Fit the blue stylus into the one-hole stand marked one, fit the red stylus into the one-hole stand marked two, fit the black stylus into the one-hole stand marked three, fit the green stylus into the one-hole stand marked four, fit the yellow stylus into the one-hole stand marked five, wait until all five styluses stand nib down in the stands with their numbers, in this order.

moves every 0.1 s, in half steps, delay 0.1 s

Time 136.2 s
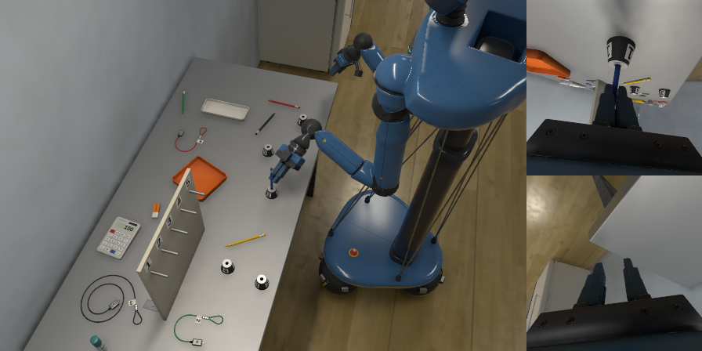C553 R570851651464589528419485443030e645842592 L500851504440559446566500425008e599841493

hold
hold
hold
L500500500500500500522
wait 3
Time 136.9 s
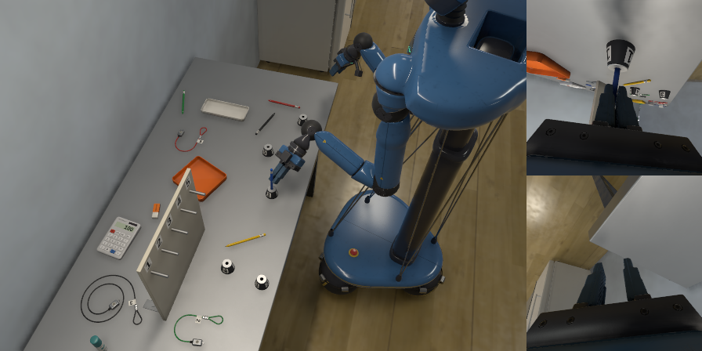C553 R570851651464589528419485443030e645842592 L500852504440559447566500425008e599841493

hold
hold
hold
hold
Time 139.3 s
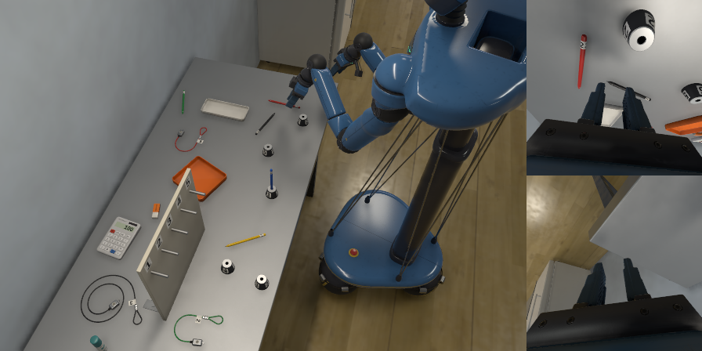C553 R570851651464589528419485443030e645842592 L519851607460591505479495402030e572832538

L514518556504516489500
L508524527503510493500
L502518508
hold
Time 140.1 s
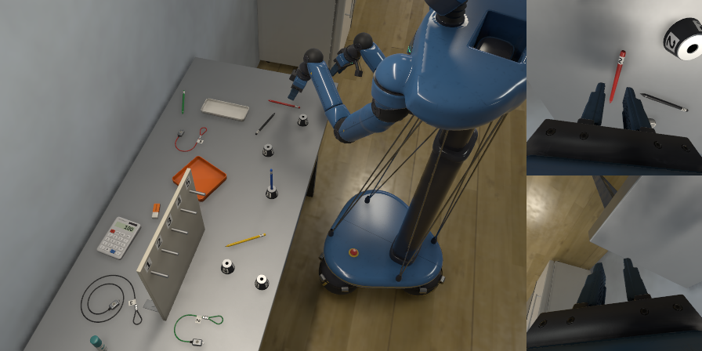C553 R570851651464589528419485443030e645842592 L522856620468594511466500406030e570828544

L463536508
L471540506
L482538504
L492532502
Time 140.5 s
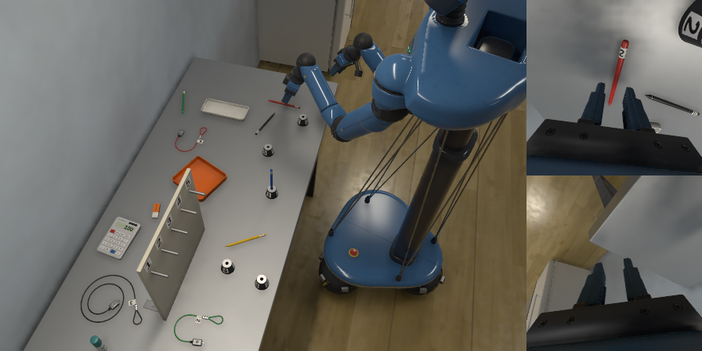C553 R570851651464589528419485443030e645842592 L515863622468594511466500406030e567827545

L498526498
L500518498
hold
hold
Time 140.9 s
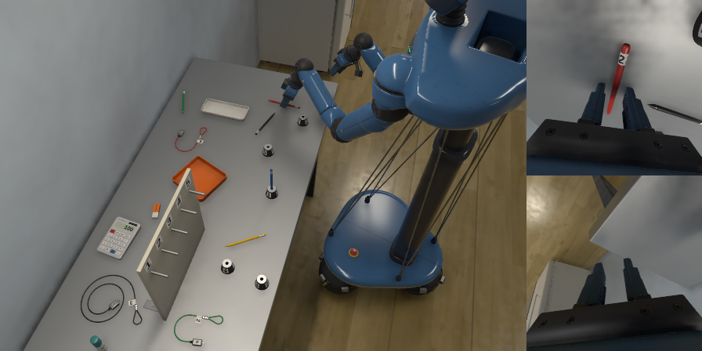C553 R570851651464589528419485443030e645842592 L514869622468594511466500406030e567827544

L500498500500500500470
L500500500
hold
hold
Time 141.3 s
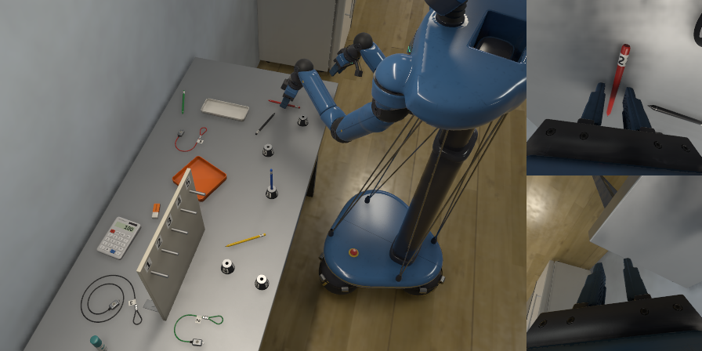C553 R570851651464589528419485443030e645842592 L514870622468594511466500406028e567827544

hold
hold
hold
hold
L500480502504498499500
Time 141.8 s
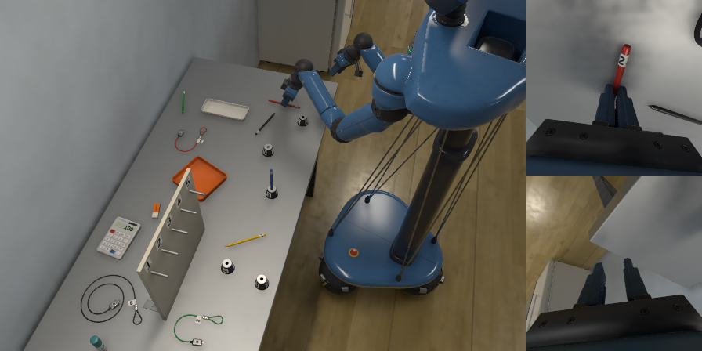C553 R570851651464589528419485443030e645842592 L514869622468594511466500406008e567827544

L500460502509494496500
L504452501518486488500
L508450500528480480500
L515450495537476472500
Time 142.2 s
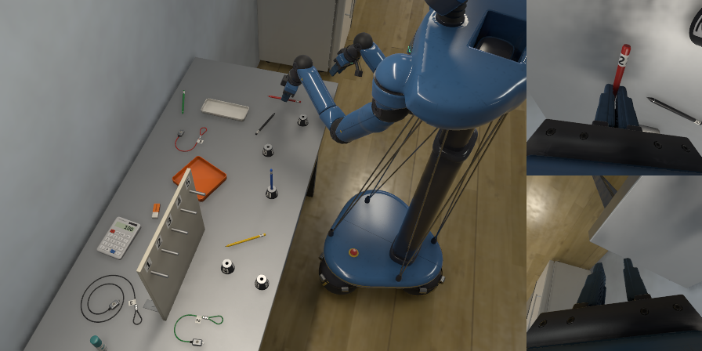C553 R570851651464589528419485443030e645842592 L515861622473594519474512404008e566828543

L522450489540474465500
L530454479539474461500
L537456472538474457500
L540458469533474454500
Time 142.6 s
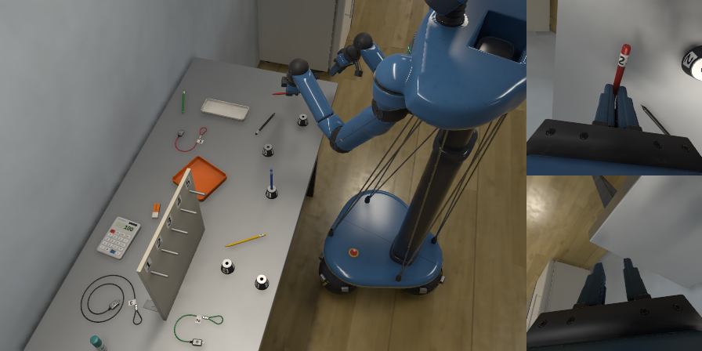C553 R570851651464589528419485443030e645842592 L520850619491590543500543410008e566831535

L542462465528476451500
L541470463526478448500
L541474461521480444500
L540476457516482441500
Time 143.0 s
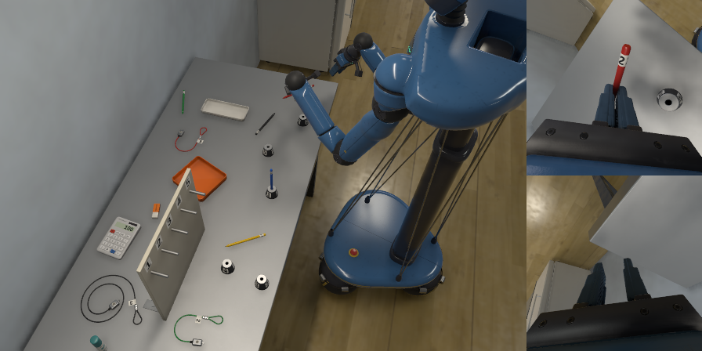C553 R570851651464589528419485443030e645842592 L529843611513578562534555424008e568836524

L537478455512484440500
L535480452510484441500
L534484450507484439500
L531484446507486439500
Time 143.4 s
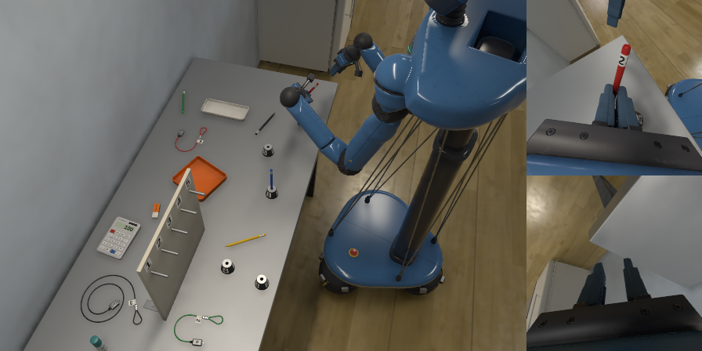C553 R570851651464589528419485443030e645842592 L537838601535560572565539435008e571839515

L527484443506486441500
L520490451503488448500
L516498462501492455500
L510512478500496469500
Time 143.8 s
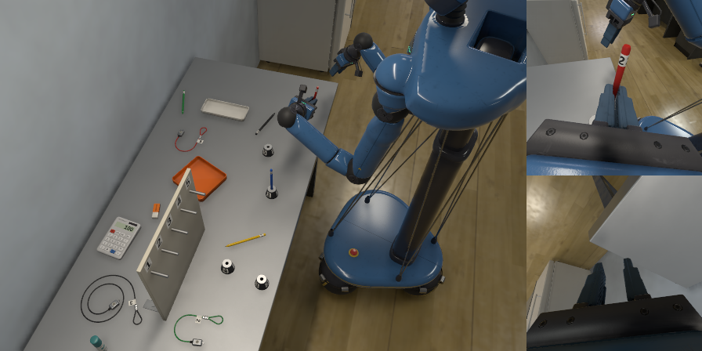C553 R570851651464589528419485443030e645842592 L543835590548540578582510444008e578841507

L504522491499498484500
L502516498
L500506500500500498500
L500500500
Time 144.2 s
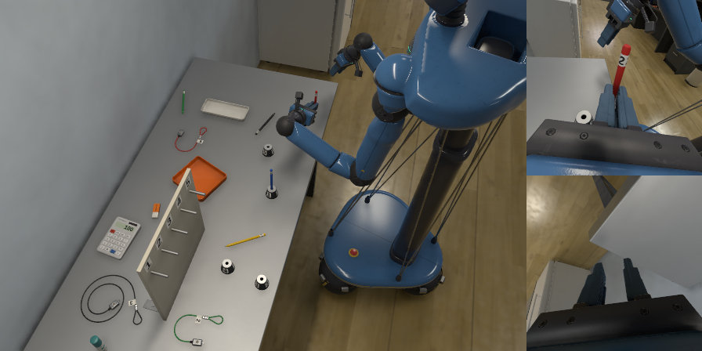C553 R570851651464589528419485443030e645842592 L544838588552534579584500445008e580841505

hold
L498500500
L486502509
L473502518
L463502526
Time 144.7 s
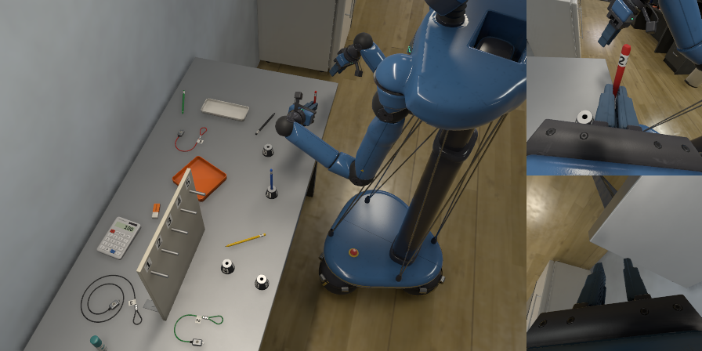C553 R570851651464589528419485443030e645842592 L542838589552534579584500445008e579841505

L459506529
L468508521
L480510512
L491518506
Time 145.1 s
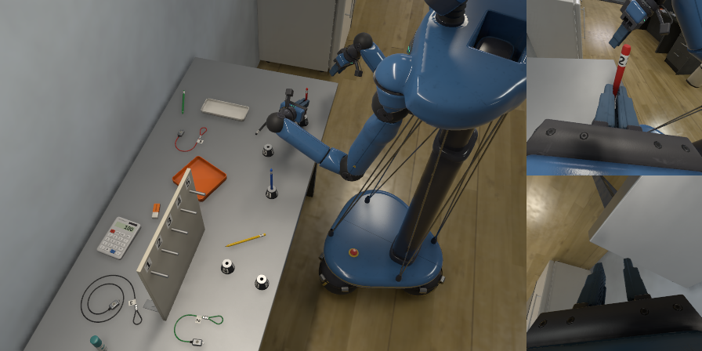C553 R570851651464589528419485443030e645842592 L534840594552534578583500445008e571839510

L498524502
L500528500
L500528500
L500526500
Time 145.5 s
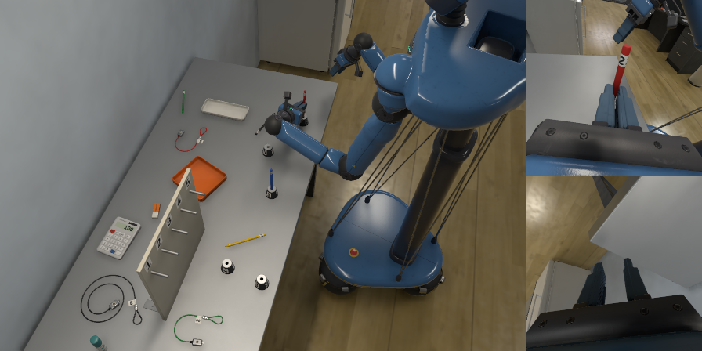C553 R570851651464589528419485443030e645842592 L533845595552534579583500445008e571839510

L500520500
L500514500
L500510500
hold
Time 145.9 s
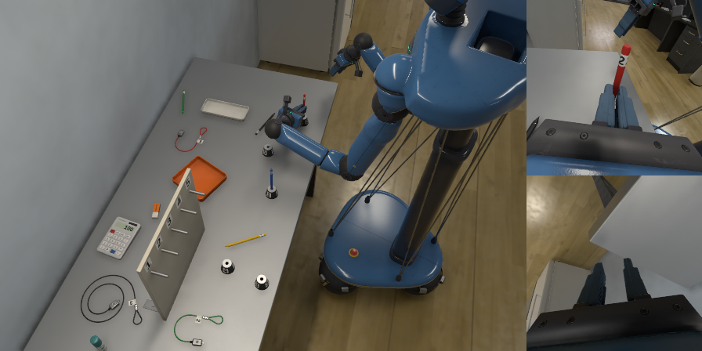C553 R570851651464589528419485443030e645842592 L533849595552534579584500445008e572840510

hold
hold
L502500498500500500522
hold
L500500500
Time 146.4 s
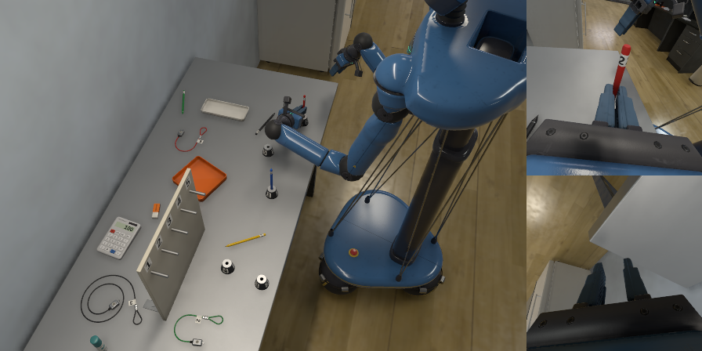C553 R570851651464589528419485443030e645842592 L533850595552534579584500445008e572840510

hold
hold
hold
hold
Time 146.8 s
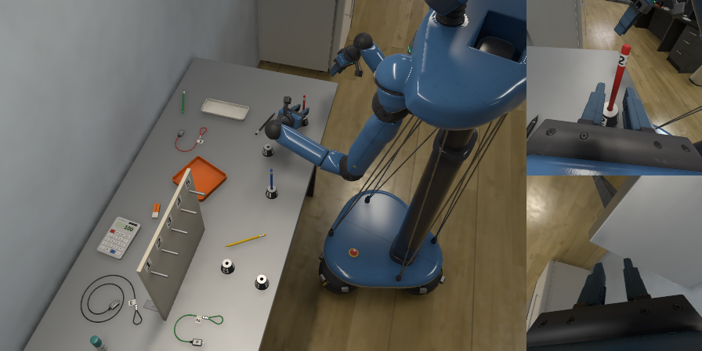C553 R570851651464589528419485443030e645842592 L533850595552534579584500445030e572840510

hold
hold
hold
hold
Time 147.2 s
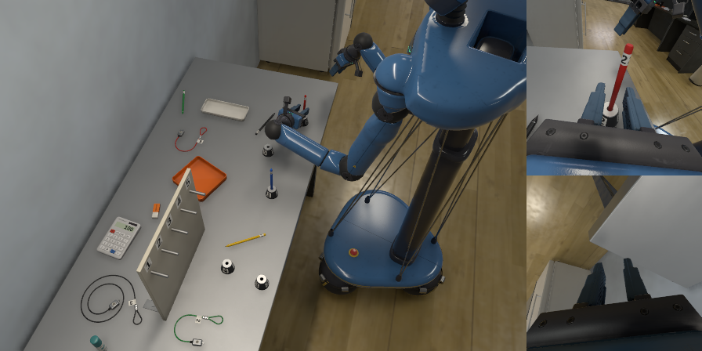C553 R570851651464589528419485443030e645842592 L533850595552534579584500445030e572840510

hold
hold
hold
L491488488
L480480476497500503500
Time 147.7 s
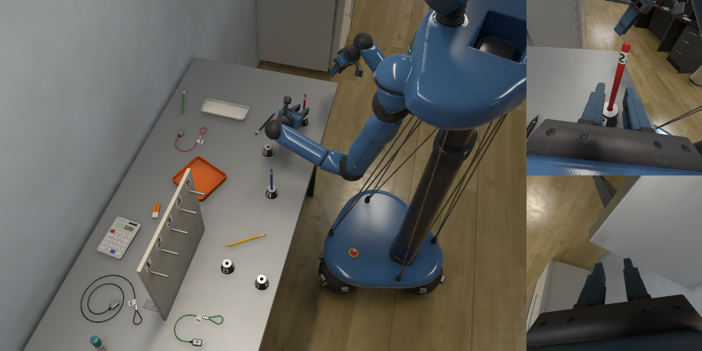C553 R570851651464589528419485443030e645842592 L533850595552534579584500445030e572840510

L458480474488500509500
L438486478479502515500
L417498493470502521500
L403510506464500524500
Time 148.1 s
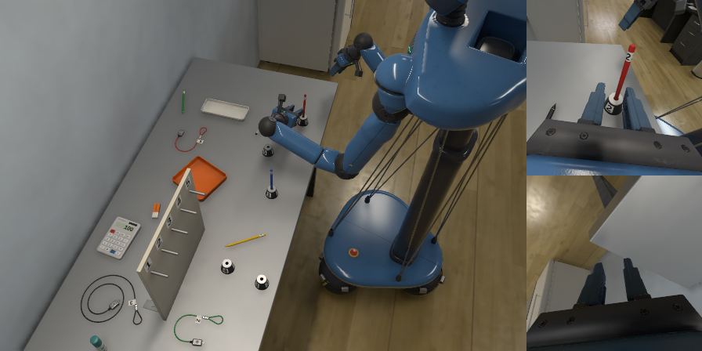C553 R570851651464589528419485443030e645842592 L525846589550544575583500445030e566838511

L397512514462500524500
L399512513462500524500
L410514511468500523500
L426518510476500520500
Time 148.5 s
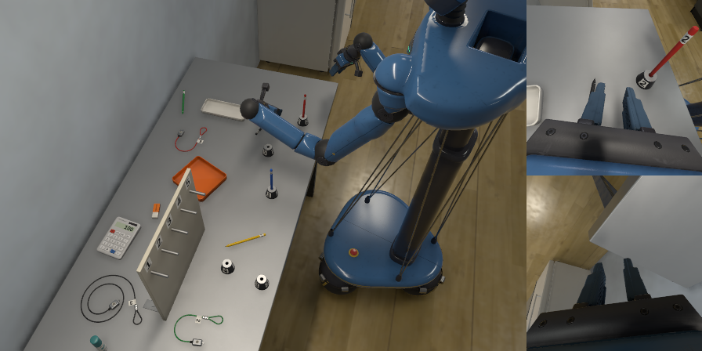C553 R570851651464589528419485443030e645842592 L503849591540570559583499444030e547829521

L456524505484500514500
L482528502
L498520498497498503500
hold
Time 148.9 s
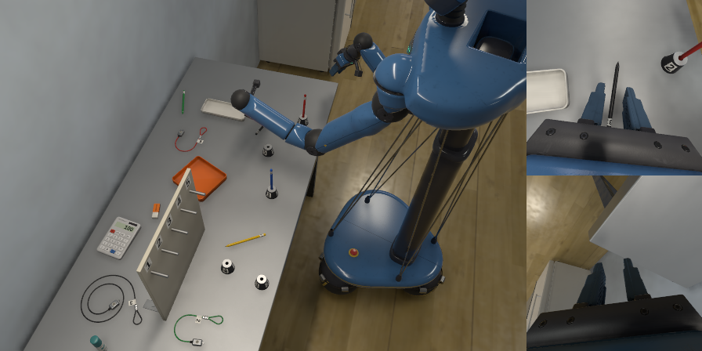C553 R570851651464589528419485443030e645842592 L492854593533580549583500444030e541824526

hold
hold
L508512507
L512526510
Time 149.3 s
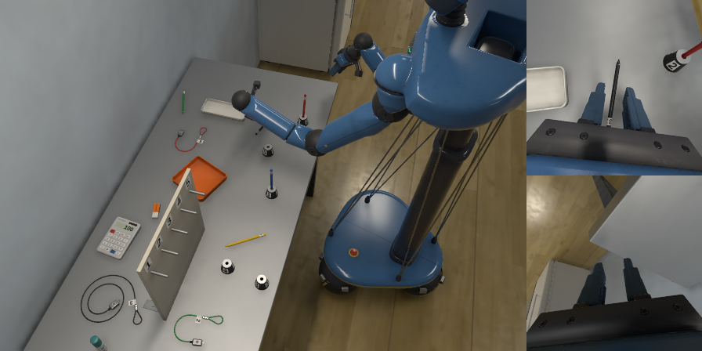C553 R570851651464589528419485443030e645842592 L492855592532581549583500445030e541824526

L514538509
L512540508
L507540505
L502534502
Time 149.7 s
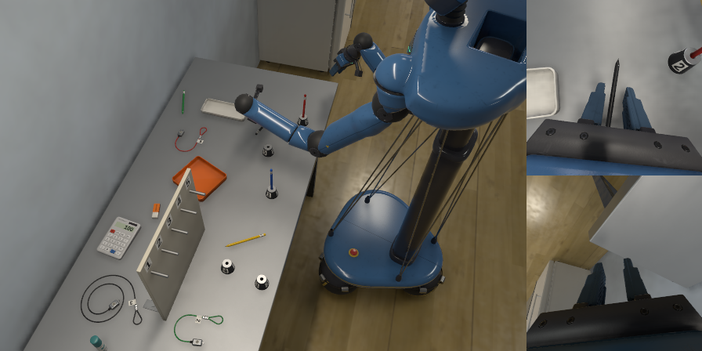C553 R570851651464589528419485443030e645842592 L495862594532581549583500445030e544826526

L500526500
L500516500
L500508500
hold
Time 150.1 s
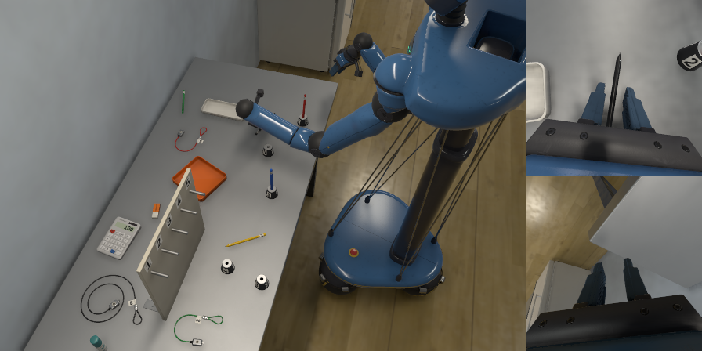C553 R570851651464589528419485443030e645842592 L495868595532581549583500445030e545826526

hold
L500498500500500500470
hold
hold
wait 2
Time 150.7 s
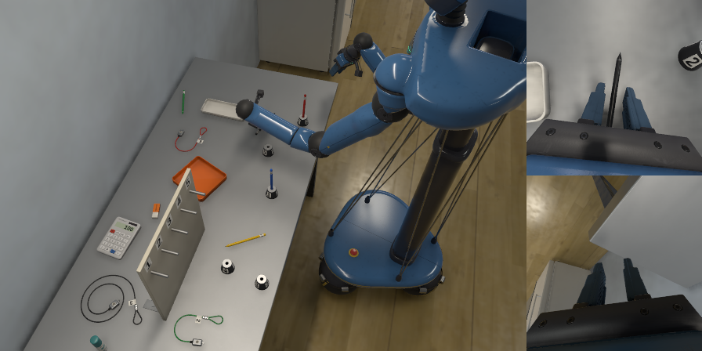C553 R570851651464589528419485443030e645842592 L495869595532581549583500445027e545826526

hold
hold
hold
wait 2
L498480500501500504500
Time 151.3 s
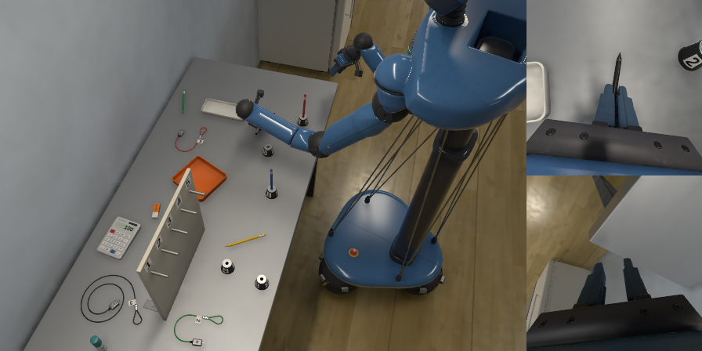C553 R570851651464589528419485443030e645842592 L495869595532581549583500445008e545826526

L496460499502502510500
L487444495503502522500
L476434485503500534500
L463434463501496543500
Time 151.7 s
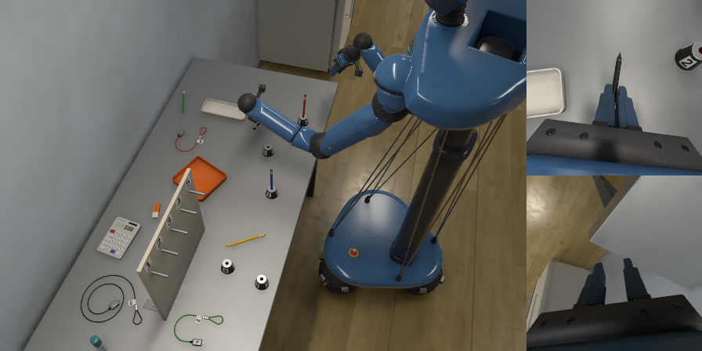C553 R570851651464589528419485443030e645842592 L492859594522584550582511444008e546827525

L452442439498490547500
L447456415493484544500
L446470399490482539500
L448482390484480532500
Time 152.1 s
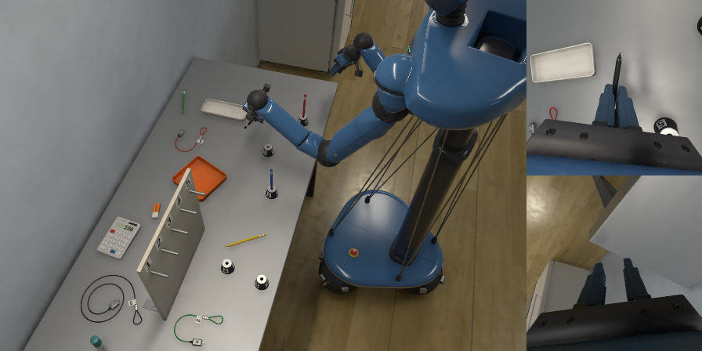C553 R570851651464589528419485443030e645842592 L482847579489587547579537450008e552831520

L451486386482476528500
L458490382481476525500
L464492379478476523500
L469492376476476520500
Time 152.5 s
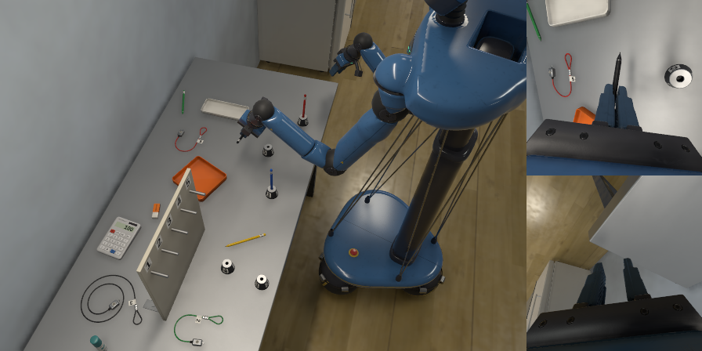C553 R570851651464589528419485443030e645842592 L473844553464588532578547458008e557835512

L473492375473476518500
L479492374472476514500
L483492375472474512500
L489492373471474510500
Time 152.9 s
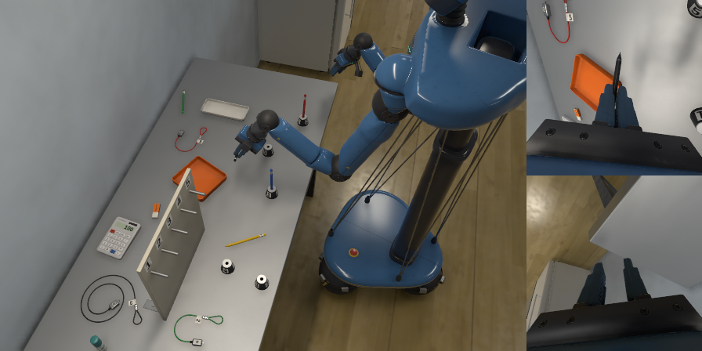C553 R570851651464589528419485443030e645842592 L468842526450586507579549462008e561837507

L493492373471474506500
L497492372470474502500
L499494371470474502500
L505494372471474500500
